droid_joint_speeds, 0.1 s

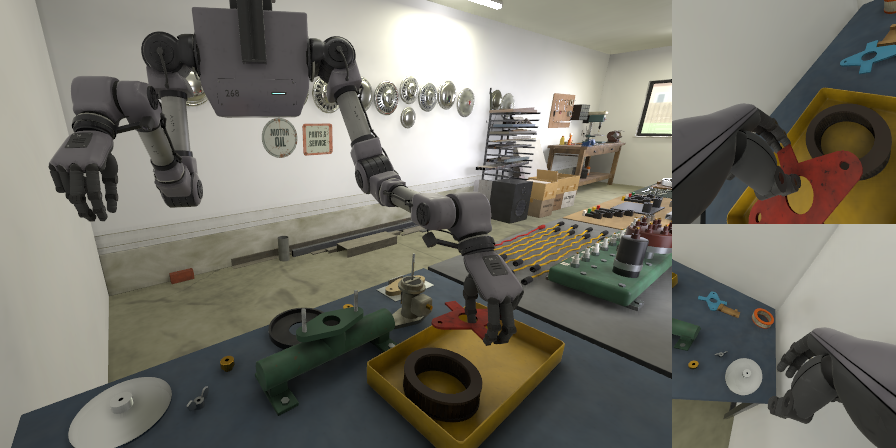R joints 3 0 138 0 -105 0, 409 -271 326, 0 0 -100, 100 0 0, 36, tips 15 21 124, 23 72 126, 5 72 125, -11 40 66, -27 38 59. L joints 19 14 70 14 -53 -3, 586 389 106, 0 1 -100, -100 -4 0, 39, tips 15 -19 124, 23 -73 126, 5 -73 126, -12 -43 56, -28 -41 50. Torso joints 667. Base. Camera 1030 38 466, -94 17 -30, 18 98 -1

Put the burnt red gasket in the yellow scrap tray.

[-0.01, 0.00, 0.01, 0.00, 0.00, 0.00, 0.62, 0.000, 0.000, 0.000, 0.000, 0.000, 0.000, 0.000, 0.000, 0.000, 0.000, 0.000, 0.000, 0.000, 0.000, 0.000, 0.08, 0.18, -0.54, 0.79, 0.33, -1.02, 0.75, 0.000, 0.000, 0.000, 0.000, 0.000, 0.000, 0.000, 0.000, 0.000, 0.000, 0.000, 0.000, 0.000, 0.000, 0.000, 0.000, 0.000, 0.000, 0.00]
